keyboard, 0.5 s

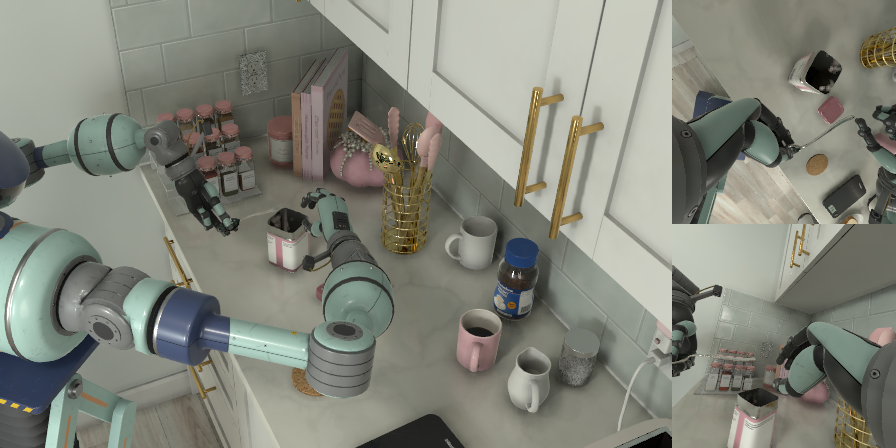R -54 1005 1323, -47 55 69, 11 -74 66, 22, tips 15 28 124, 24 65 126, 6 66 125, -10 40 66. L -213 1015 1296, 61 33 -72, 1 -91 -41, 0, tips 15 -39 124, 24 -53 125, 6 -52 125, -10 -43 56. Camera 1197, 0 61 79, 100 0 0

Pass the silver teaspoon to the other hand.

R> a32 r30 w13 i16 q11 x1 L> a1 r33 w9 k17 q10 l5 thumb -1 0 1 index -1 0 0
